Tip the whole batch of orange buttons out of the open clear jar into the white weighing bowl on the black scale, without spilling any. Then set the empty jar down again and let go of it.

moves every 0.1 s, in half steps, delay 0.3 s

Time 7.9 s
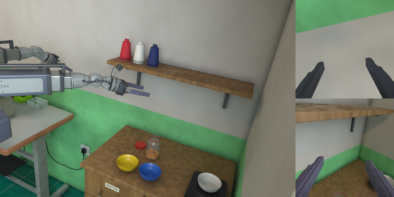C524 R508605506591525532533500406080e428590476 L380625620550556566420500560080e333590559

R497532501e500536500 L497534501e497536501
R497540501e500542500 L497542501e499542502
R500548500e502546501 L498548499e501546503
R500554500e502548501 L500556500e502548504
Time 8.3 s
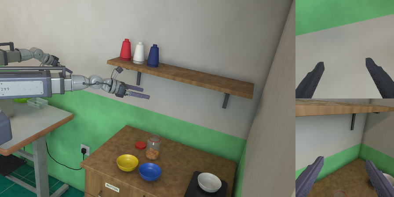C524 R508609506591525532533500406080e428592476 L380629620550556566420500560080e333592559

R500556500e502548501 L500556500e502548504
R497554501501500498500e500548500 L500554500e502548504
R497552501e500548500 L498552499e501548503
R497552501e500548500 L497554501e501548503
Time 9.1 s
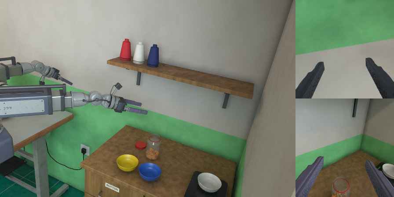C524 R508630506591526532533500406080e428612476 L380649620549557565420500560080e334612559

R497550501e500548500 L498552499e500548500
R499550502e500548500 L500552500e499548502
R500550500e502548501 L500552500e501548503
R500552500e500548500 L500552500e499548502
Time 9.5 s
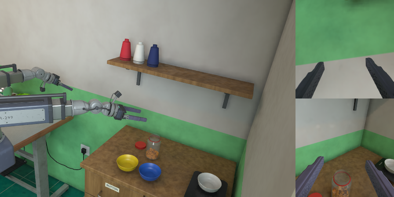C524 R508640506591526532533500406080e428622476 L380659620549557565420500560080e334622559

R498550499e500548500 L497552501e499548502
R497550501e500548500 L497552501e499548502
R497548501e500548500 L499550502e499548502
R499550502e502548501 L500552500e500548500
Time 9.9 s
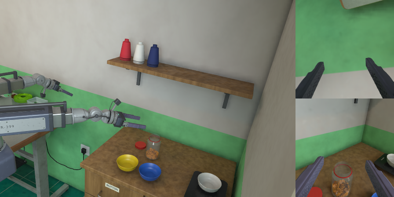C524 R508651506591526532533500406080e428634476 L380670620549557565420500560080e334634559

R500552500e502548501 L500552500e501548503
R500552500e502548501 L498552499e500548500
R500548500e500546500 L500550500e499546502
R500550500e500548500 L500552500e499548502
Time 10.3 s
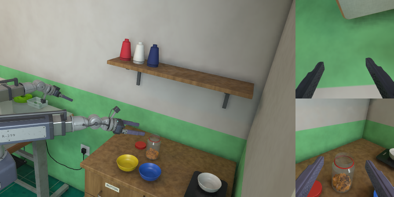C524 R508660506591526532533500406080e428642476 L380679620549557565420500560080e334642559

R497550501e500548500 L500552500e499548502
R497550501e500548500 L497552501e499548502
R497546501e500548500 L497548501e498548499
R500540500e500548500 L500540500e497548498
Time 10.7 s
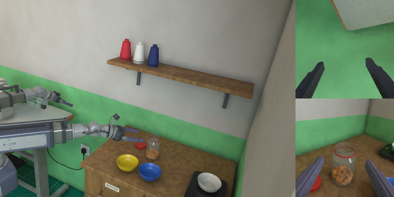C524 R508670506591526532533500406080e429652476 L380689620549557565420500560080e334652559

R500530500e498540499 L500532500e497540498
R500520500e500526500 L500522500e498526499
R500508500e500512500 Le499512502
Re500504500
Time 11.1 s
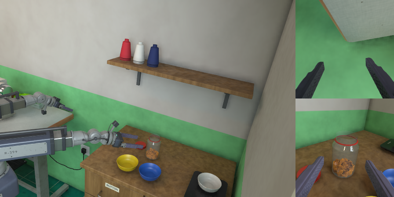C524 R508679506591525532533500406080e428662476 L380698620550556566420500560080e334662559

hold
R497498501
hold
L497500501
R500498500
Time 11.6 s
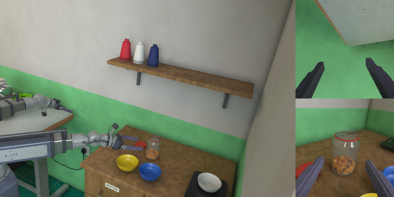C524 R508681506591525532533500406080e428665476 L380700620550556566420500560080e333665559

R508500503
R517504506499500502500 L500498500
R527512510498502506500
R535520513496502509500
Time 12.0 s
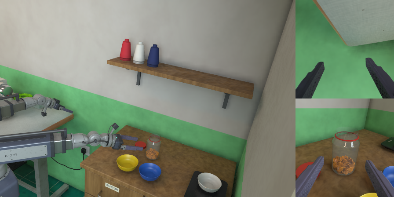C524 R508681506591525532533500406080e428665476 L380700620550556566420500560080e333665559

R547524516495502511500
R556524520495502511500
R562516521497502508500
R562506521498502503500
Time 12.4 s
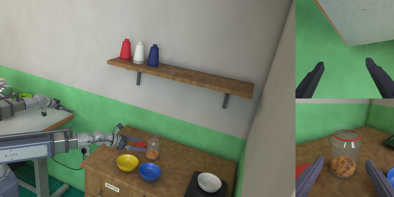C524 R514684508590530531532500405080e434665479 L380700620550556566420500560080e333665559

R557500518
R547498516
R534496510
R523496508
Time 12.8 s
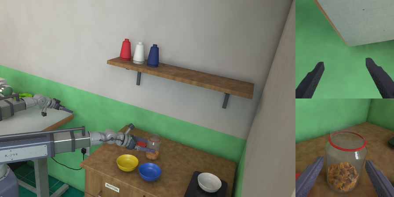C524 R527687512589534529531499405080e447665484 L380700620550556566420500560080e333665559

R512496503
hold
hold
R497498501500502500460
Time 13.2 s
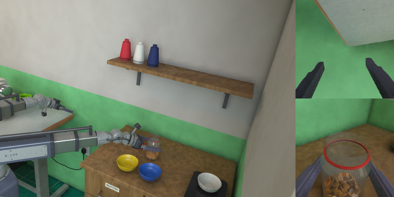C524 R534687515589534529531499405080e454665487 L380700620550556566420500560080e333665559

R497498501500502500460
R499498502500500500460
hold
R500498500500500500460
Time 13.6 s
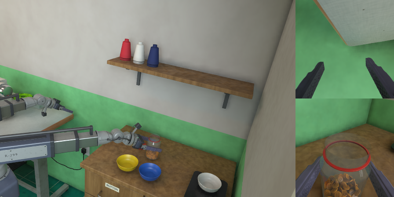C524 R534687515590534528530499405080e455665487 L380700620550556566420500560080e333665559

R498498499500500500490
R498496499501500498490
R496488500503500495490
R494478498504498491500
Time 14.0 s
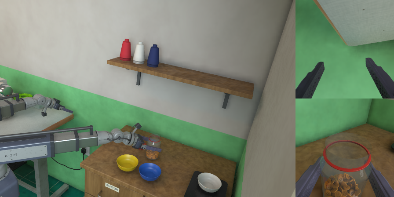C524 R534687515590534528531499405075e455665487 L380700620550556566420500560080e333665559

R489464498505496484500
R487454494507496481500
R486454496507498481500
R488462497505498484500
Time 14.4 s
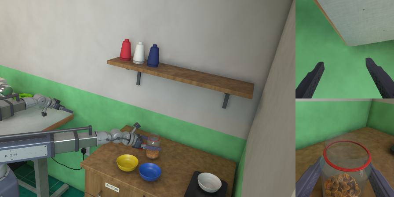C524 R533684514590530530531500405075e454665486 L380700620550556566420500560080e333665559

R494476498504498491500
hold
hold
hold
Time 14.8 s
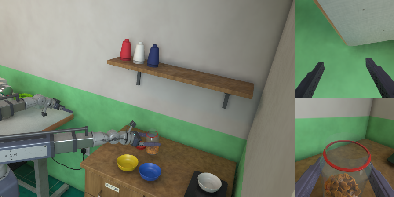C524 R531677514593518533533500406075e450665484 L380700620550556566420500560080e333665559

hold
hold
R497496501
hold
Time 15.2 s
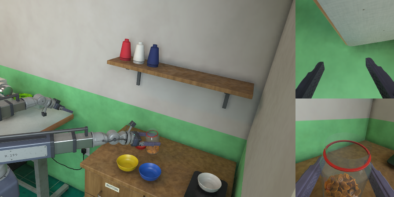C524 R531676514593517533534501406075e450665483 L380700620550556566420500560080e333665559

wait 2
R500488493508502498500
R505478482521504497500
R514476471533508500500
R523478465543510504500
R535484456549512508500
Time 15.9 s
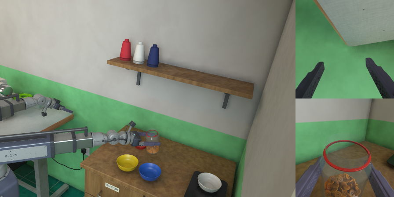C524 R531675513593516533533504406075e450665483 L380700620550556566420500560080e333665559

R549490450550514511500
R568494446549516513500
R582496443549516513500
R592496445550516511500
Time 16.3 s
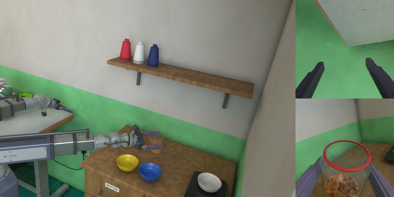C524 R537672505595510530525534409075e453665479 L380700620550556566420500560080e333665559

R596496448550516511500
R596496450551516509500
R596496455551514509500
R604498457549514508500
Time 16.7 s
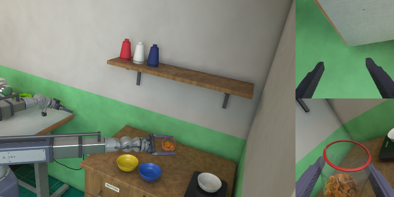C524 R554671495597509523512565425075e467665474 L380700620550556566420500560080e333665559

R609500461547514509500
R602502464542512508500
R589502469538510508500
R568500475530508505500
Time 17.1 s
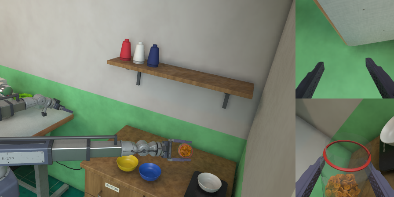C524 R575671486598510517500587451075e486665471 L380700620550556566420500560080e333665559

R551500480524506504500
R525498490513504501500
hold
hold
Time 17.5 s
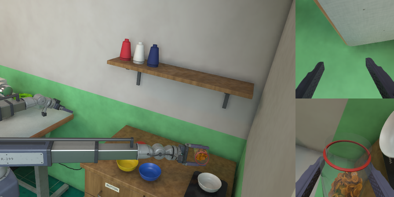C524 R592672480599511513493596474075e504665468 L380700620550556566420500560080e333665559

hold
hold
R499496502
hold
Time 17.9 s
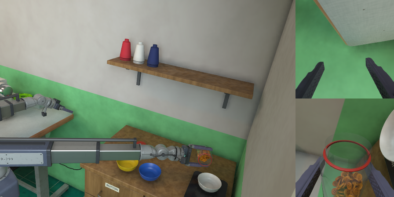C524 R594672479599511512492597478075e508665467 L380700620550556566420500560080e333665559

hold
hold
hold
R510498495509500501500
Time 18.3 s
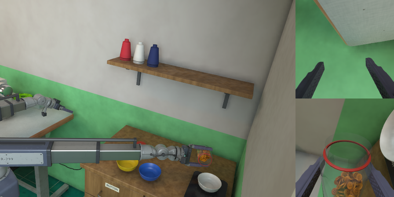C524 R594672479599511512492597477075e508665467 L380700620550556566420500560080e333665559

R524498492518502502500
R532500487526506505500
R532500487531506503500
R524498485536506504500
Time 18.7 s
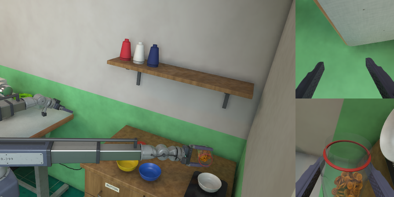C524 R597673478599512512491598483075e510665467 L380700620550556566420500560080e333665559

R516498486537506505500
R510498488536508504500
R508498488534506503500
R505496489531506503500
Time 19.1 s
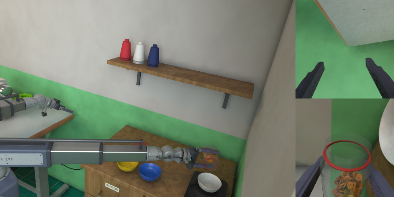C524 R602673476599512511487599503075e515665466 L380700620550556566420500560080e333665559

R502496489528506501500
R501496491525504502500
R501496491525504502500
R501496491525504502500
